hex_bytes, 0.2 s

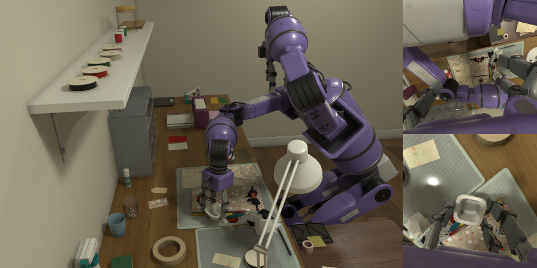R 29 796 967, -7 100 -7, -69 0 73, 67. L 260 395 1179, 2 100 0, 8 0 -100, 128. Camera 869, -1 45 89, 100 3 0

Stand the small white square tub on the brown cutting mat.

7BB8567368008008007E1800800800800800800000
